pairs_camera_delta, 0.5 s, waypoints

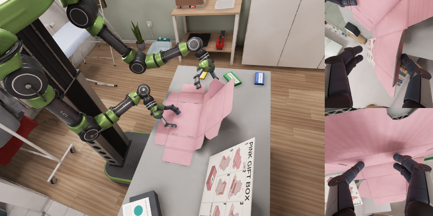R 76 60 1052, 87 40 28, 24 -85 47, 66, tips 0 -42 145, 12 40 147, -12 41 147. L 230 -111 973, -5 99 -15, 95 9 30, 87, tips 0 60 147, 12 -44 147, -12 -44 147. Base. Camera 1769, -19 -60 -78

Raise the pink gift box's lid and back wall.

R: position x=+1 y=+7 z=+8 rotation rx=+0.4 ry=-1.3 rz=+0.4 grip=+2 thumb thumb_x=+0 thumb_y=+0 thumb_z=+1 index index_x=+0 index_y=+4 index_z=+0 middle middle_x=+0 middle_y=+0 middle_z=+0 | L: position x=-82 y=-19 z=+24 rotation rx=+3.4 ry=+20.4 rz=+6.5 grip=+9 thumb thumb_x=+0 thumb_y=-3 thumb_z=-1 index index_x=+0 index_y=-12 index_z=+0 middle middle_x=+0 middle_y=-12 middle_z=+0 | base forward=+0 left=+0 turn_left=+0.0
